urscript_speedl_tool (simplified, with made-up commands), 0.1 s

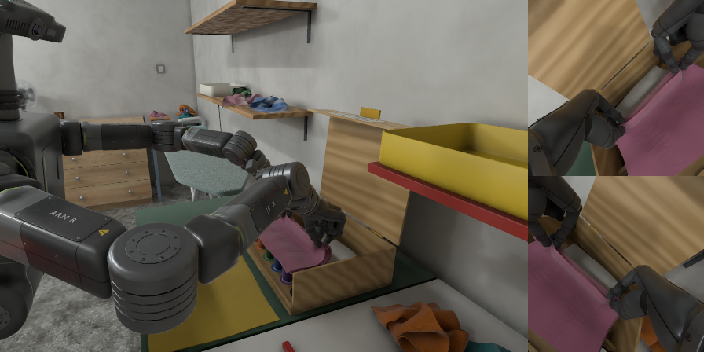R 128 386 670, 8 99 11, 80 -12 59, 0, tips 14 40 123, 25 49 125, 7 59 123, -10 43 56, -22 42 51. L 65 385 830, 13 99 -2, -98 12 -13, 0, tips 17 -32 123, 24 -47 125, 5 -48 122, -10 -43 56, -22 -42 51. Base. Camera 492, 0 32 95, 100 1 0

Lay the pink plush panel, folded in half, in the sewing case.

right: speedl(in_tool([-0.026, 0.072, 0.065, -0.17, -0.05, -0.02]), a=5)
right: rq_move(255)
right: set_thumb([0.000, 0.000, 0.000])
right: set_index([0.000, 0.000, 0.000])
right: set_middle([0.000, 0.000, 0.000])
right: set_ring([0.000, 0.000, 0.000])
right: set_little([0.000, 0.000, 0.000])
left: speedl(in_tool([-0.023, -0.073, 0.066, 0.16, -0.03, 0.02]), a=5)
left: rq_move(255)
left: set_thumb([0.000, 0.000, 0.000])
left: set_index([0.000, 0.000, 0.000])
left: set_middle([0.000, 0.000, 0.000])
left: set_ring([0.000, 0.000, 0.000])
left: set_little([0.000, 0.000, 0.000])
set_base([0.000, 0.000, 0.00])
